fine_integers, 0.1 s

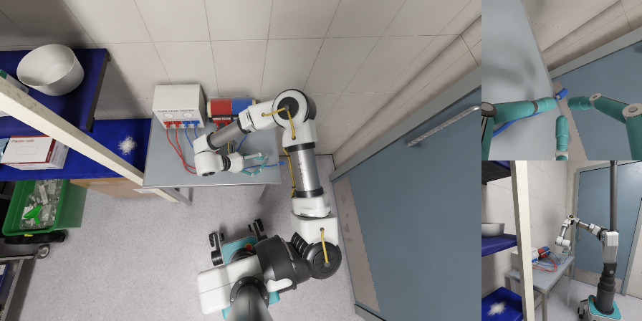R 437 -209 85, 5 -82 -57, -85 -33 41, 17, tips 0 -15 199, 13 8 200, -13 8 199. Base. Camera 148 -20 944, 34 -10 -93, -28 -96 0
43670,-20949,8455,19721,-10712,6196,1710,0,-1477,19949,1282,797,19953,-1291,760,19935,0,0,0

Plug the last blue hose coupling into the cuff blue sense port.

43298,-21877,6222,18123,-11883,5415,1687,0,-1472,19951,1250,785,19943,-1315,773,19944,2,3,0
